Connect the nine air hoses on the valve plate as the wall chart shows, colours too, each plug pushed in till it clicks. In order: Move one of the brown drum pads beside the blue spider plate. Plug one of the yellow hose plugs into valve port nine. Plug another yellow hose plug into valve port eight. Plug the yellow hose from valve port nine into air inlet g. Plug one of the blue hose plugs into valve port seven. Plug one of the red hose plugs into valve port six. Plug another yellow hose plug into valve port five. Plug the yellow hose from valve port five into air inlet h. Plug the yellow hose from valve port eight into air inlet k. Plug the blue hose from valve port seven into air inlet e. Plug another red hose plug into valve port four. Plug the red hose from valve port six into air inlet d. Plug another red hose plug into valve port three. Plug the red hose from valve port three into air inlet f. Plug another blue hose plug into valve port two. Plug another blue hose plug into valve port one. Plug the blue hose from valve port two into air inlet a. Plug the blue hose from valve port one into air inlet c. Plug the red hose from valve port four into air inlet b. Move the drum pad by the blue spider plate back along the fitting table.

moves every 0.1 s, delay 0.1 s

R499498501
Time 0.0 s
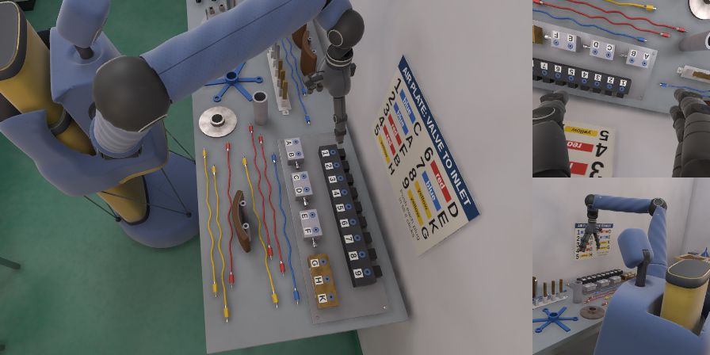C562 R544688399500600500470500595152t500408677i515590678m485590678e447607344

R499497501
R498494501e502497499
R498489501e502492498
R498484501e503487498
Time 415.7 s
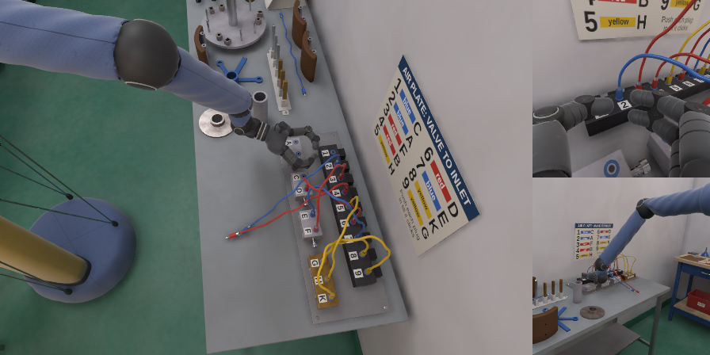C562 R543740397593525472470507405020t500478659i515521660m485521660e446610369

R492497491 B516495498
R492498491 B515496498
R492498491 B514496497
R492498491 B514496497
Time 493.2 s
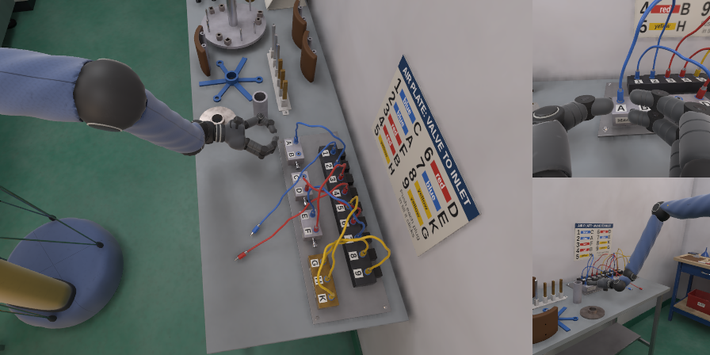C562 R511739414597521509508507401020t500478659i515520660m485521660e433612346

R527510503496499488500e493541524
R527508503497499489500
R522503504498500493500
R516499501499500497500
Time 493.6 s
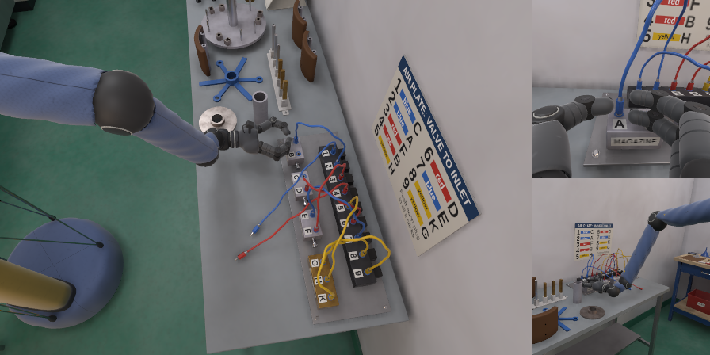C562 R523743416599507509509501400020t500478659i515520660m485521660e431625354

R513497500
R509497500t500504500i500496501m500496501
R504497500
Rt500504500i500495500m500495500
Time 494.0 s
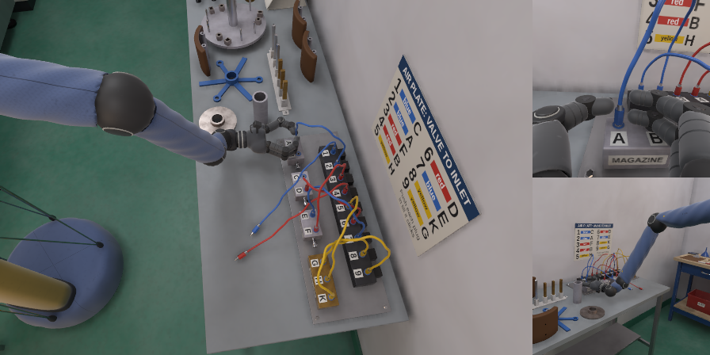C562 R529743416599505509509500400016t500480659i515519660m485519660e430628356

Rt500504500i500494500m500494500
R498499500i500494500m500494500
Rt500503500i500495500m500495500
Rt500498499i500494499m500500499
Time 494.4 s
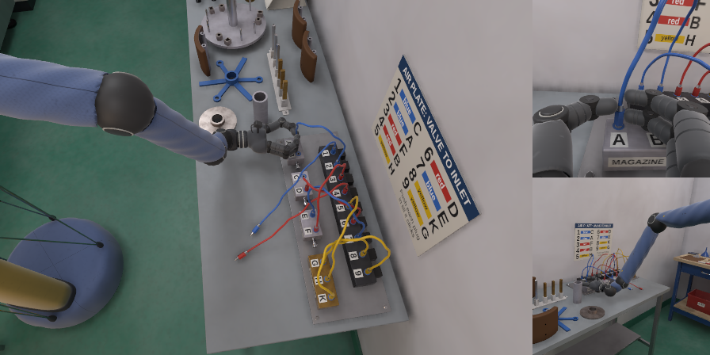C562 R529743416599505509509500400007t500484659i515512661m485514661e430628356

Rt500498499i500494499
Ri500494499
Ri500495500
Ri500495500
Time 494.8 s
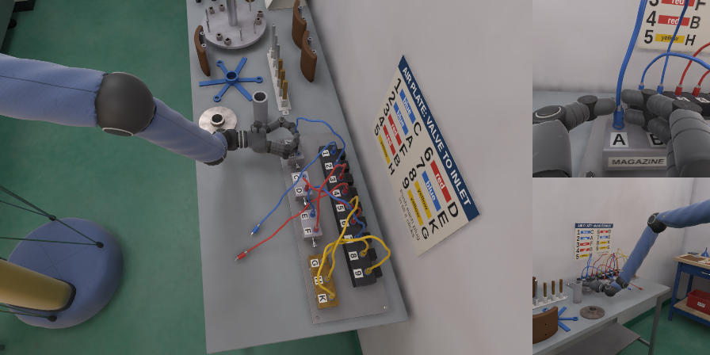C562 R529743416599505509509500400007t500481659i515508660m485514660e430628356

Rt500505498i500498498m500497499
Rt500508497i500496497m500495498
Rt500512495i500493495m500492497
Rm500493497
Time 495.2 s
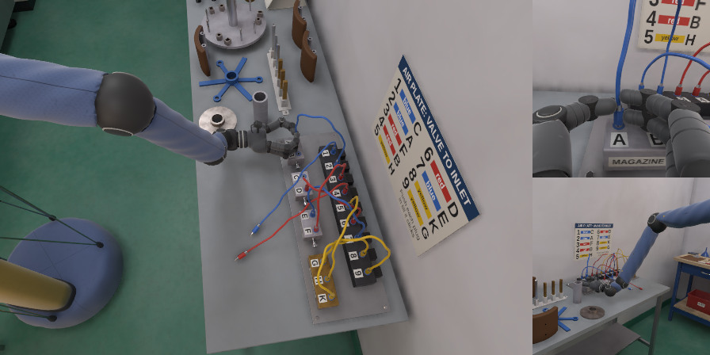C562 R529743416599505509509500400004t500483658i515506660m485513660e430628356

hold
Rm500492497
hold
Ri500492496
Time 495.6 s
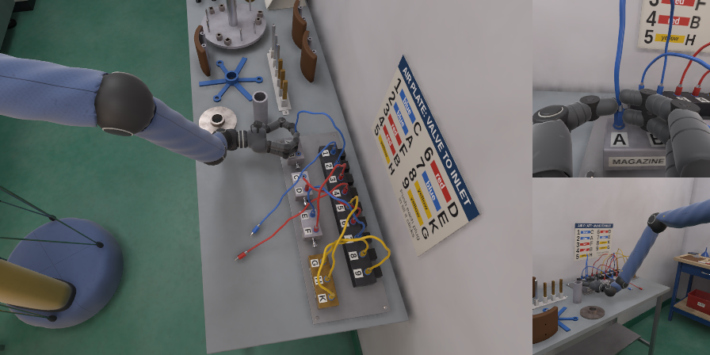C562 R529743416599505509509500400003t500484659i515506660m485512660e430628356

Rt500510495
hold
Rt500513493i500489494m500489495
R499500499t500518489i500485491m500485492
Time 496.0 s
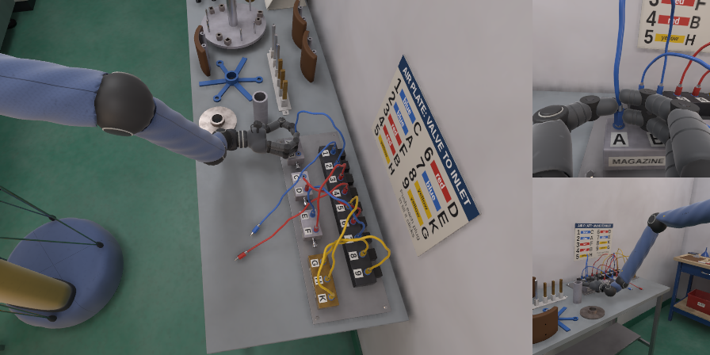C562 R529743416599506509509500400002t500484659i515506660m485512660e430628356

R498502499500500500500t500519488
R497505499499500501500i500486491
R497508499499500502500i500486491m500485492
R497510499499500502500
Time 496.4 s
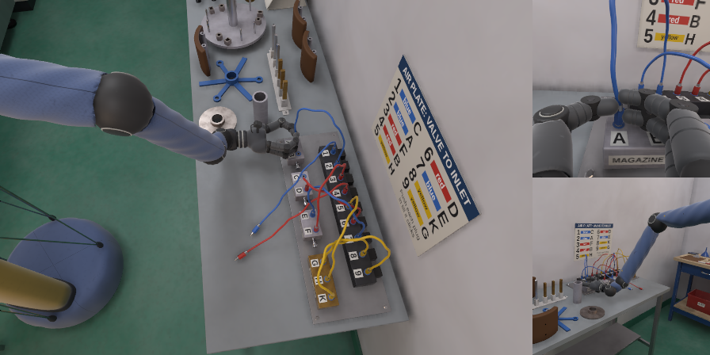C562 R529743416599506509509500400001t500485658i515505660m485512660e430628356

R497511499499499502500
hold
Rm500484491
hold
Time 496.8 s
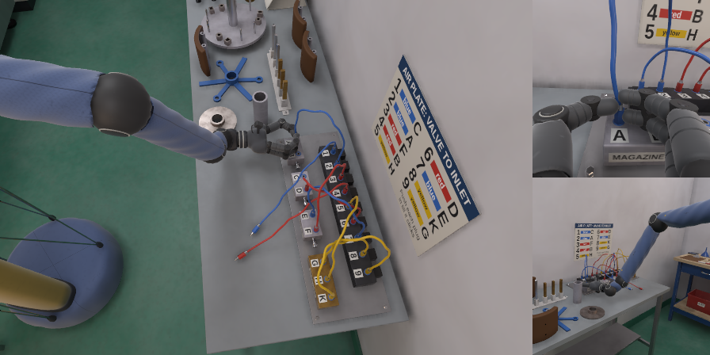C562 R529745416599509509509500400001t500485658i515505660m485512660e430628355

hold
R497501499499500498500
R498497499500500496500
R499496499
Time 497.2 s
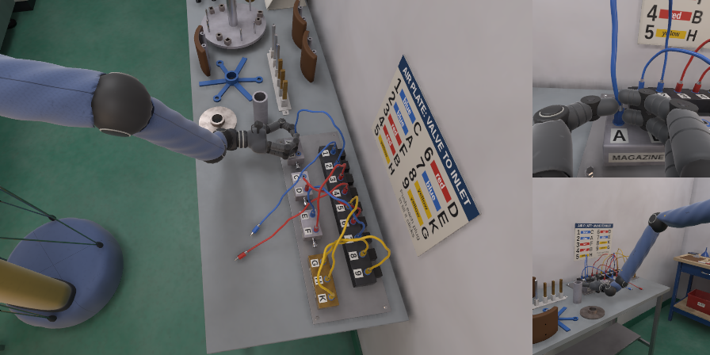C562 R529744416599508509509500400000t500485658i515505660m485512660e430628355

hold
R498498499t500512492i500493494m500490494
R497500499t500502498i500506499m500501498
Rt500494501i500515500m500508500
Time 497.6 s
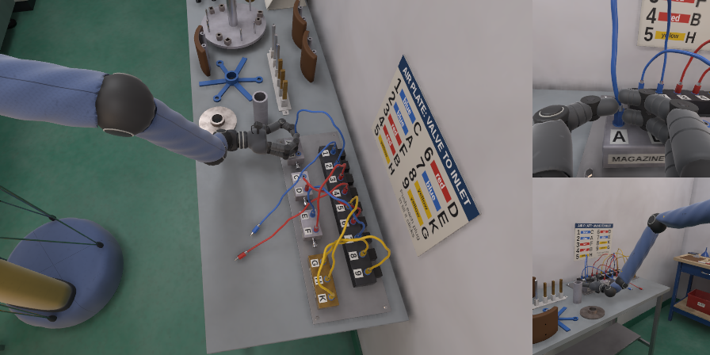C562 R529744416599506509509500400002t500485658i515506660m485512660e430629356

R498500499500500499500t500492501i500515500m500509500
Rt500492501i500512500m500508501
R498498499t500495500i500505501m500503501
R493497499t500499499i500501500
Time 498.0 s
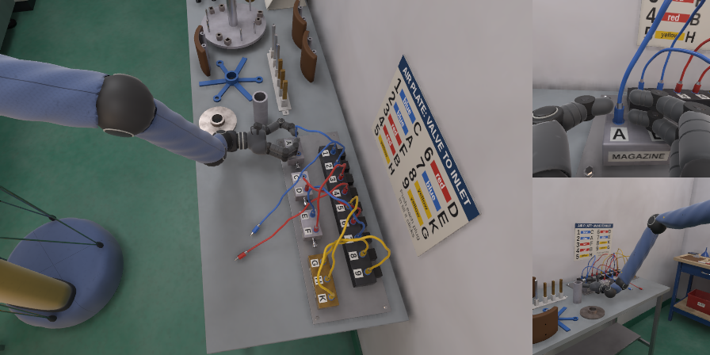C562 R529745416599505509509500400021t500477659i515521660m485521660e430630356

R486497498t500501499i500499500
R477494497500500502500t500502500
R470491496499500506500
R465486496499500510500
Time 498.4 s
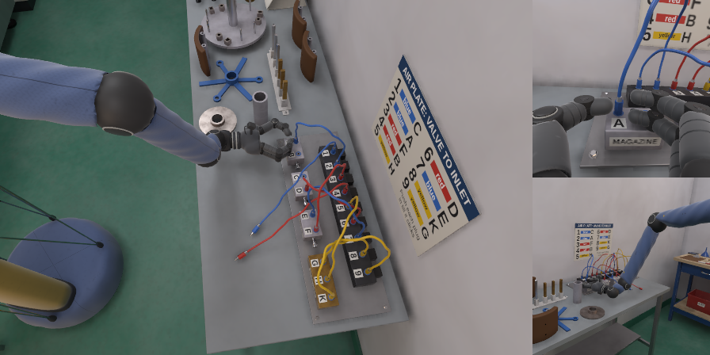C562 R521744415599508509509500400021t500478658i515521660m485521661e431627355

R464482496499500513500
R476486497500500509500
hold
hold
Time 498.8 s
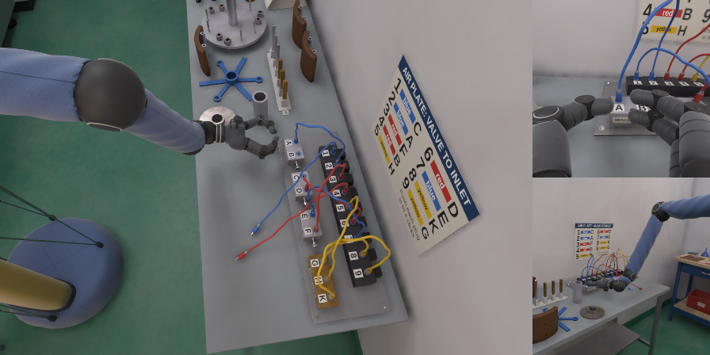C562 R510739414597522509509501400020t500478659i515521660m485521661e433612347

R500499500
hold
hold
R490487488497497504500
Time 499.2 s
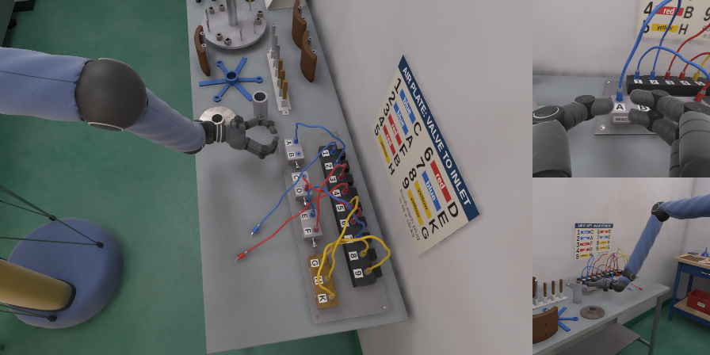C562 R510740414597522509509501400020t500478659i515521660m485521661e433612347

R483479477495494508500
R482477468493493512500
R483483463491493514500
R487487457490493516500
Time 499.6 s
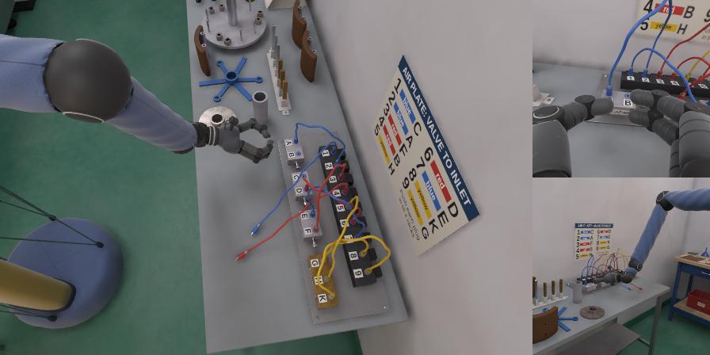C562 R504733404592536514517494402020t500478659i515521660m485521661e434596339

R489492455489494518500
R490494452489495520500e490454475
R490496450489495520500
R490497451489494520500
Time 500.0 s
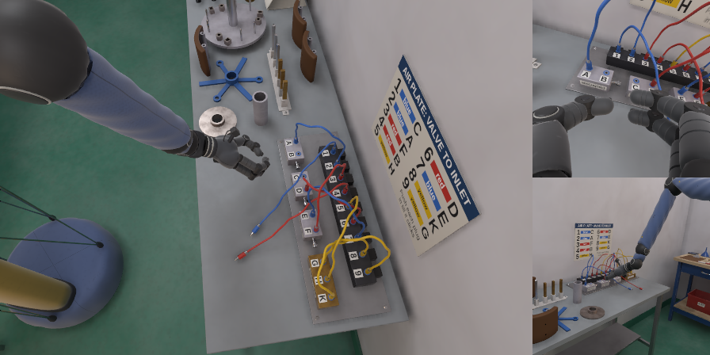C562 R499731385579560514529485406020t500478659i515521660m485521661e430572329

R490499451489493520500
R491501451490492520500
R491502451492491520500e494480496
R490504451493489519500e496487497
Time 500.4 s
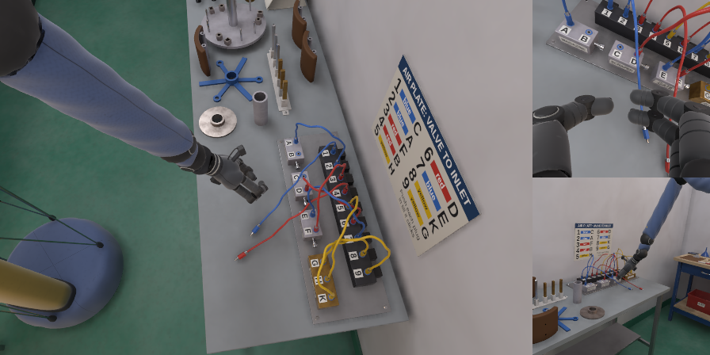C562 R494732364557581512544481412020t500478659i515521660m485521661e426556324

R490505451494488519500e498493500
R490507453495488519500
R491509455495488519500
R492516461495488518500
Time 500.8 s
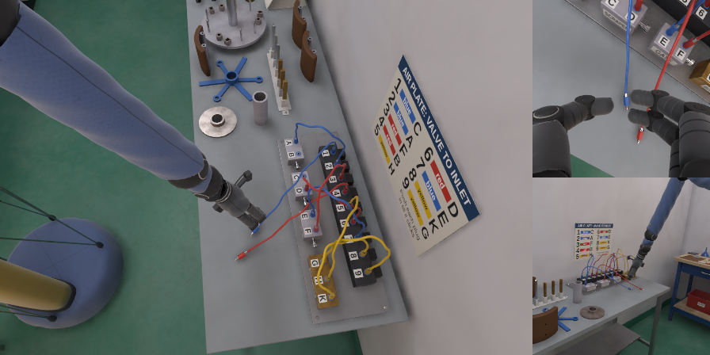C562 R489736343531594512563489423020t500478659i515521660m485521661e424550323

R494522469496489516500
R496527481497492511500
R499526494499496506500
R498516499
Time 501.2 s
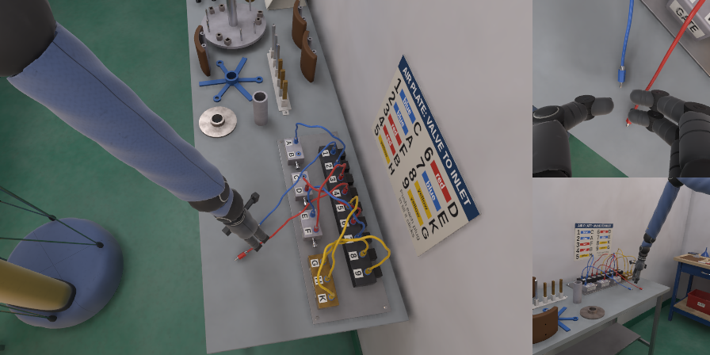C562 R487747332510599510575500433020t500478659i515521660m485521661e427559327

R498504499
hold
hold
hold
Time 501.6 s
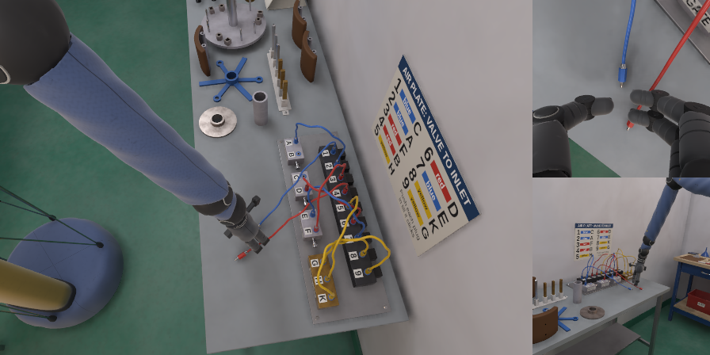C562 R487750332508599510575500434020t500478659i515521660m485521661e429563328

hold
R500500501
R500500501
R500499501
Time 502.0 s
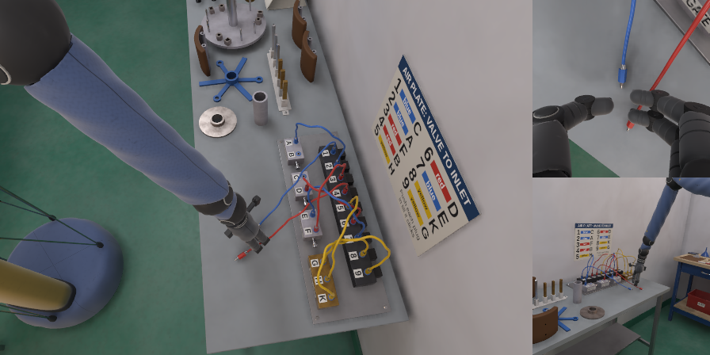C562 R487751332508599510575500434020t500478659i515521660m485521661e429564329

hold
hold
hold
R506504507501500498500
R513510515503501496500
